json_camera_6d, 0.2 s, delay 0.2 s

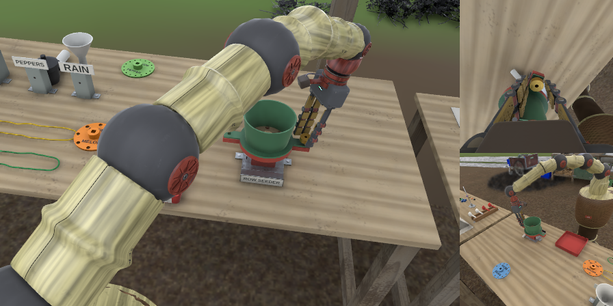R 210 -50 1074, -24 73 64, 30 68 -67, 38. Camera 829, 5 -71 -71
{"arm": {"position": [0.210, -0.050, 1.074], "rotation": [0.923, -0.030, 0.384, 0.300, 0.682, -0.667], "gripper": 0.038}}

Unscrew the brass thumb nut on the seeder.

{"arm": {"position": [0.210, -0.049, 1.071], "rotation": [0.827, 0.531, -0.184, -0.515, 0.586, -0.626], "gripper": 0.036}}
